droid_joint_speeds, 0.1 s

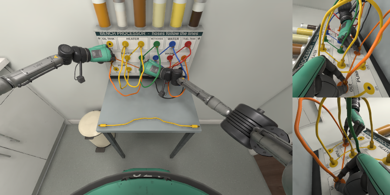R joints 48 15 -55 52 -40 26 48, 654 24 92, 66 39 -64, 8 81 58, 0, tips 13 35 125, 16 56 125, 7 45 63, -10 43 56, -22 41 51. L joints 63 49 -70 75 -51 29 68, 651 184 171, 70 -16 -70, -4 97 -25, 1, tips 12 -35 124, 16 -57 126, 6 -45 63, -10 -43 56, -22 -41 51. Torso joints 311. Base. Head 0 50. Camera 102 0 578, 60 0 -80, 0 -100 0

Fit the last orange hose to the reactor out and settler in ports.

[0.00, 0.00, 0.00, 0.00, 0.00, 0.00, 0.00, 1.00, -0.006, -0.068, 0.029, -0.012, 0.065, 0.029, 0.000, 0.000, 0.015, 0.001, -0.004, 0.023, 0.000, 0.000, 0.000, 0.00, 0.00, 0.00, 0.00, 0.00, 0.00, 0.00, 1.00, -0.011, 0.061, 0.020, -0.010, -0.053, 0.021, 0.000, 0.000, 0.000, 0.000, 0.000, 0.000, 0.000, 0.000, 0.000, 0.000, 0.000, 0.000, 0.00, 0.00, 0.00]
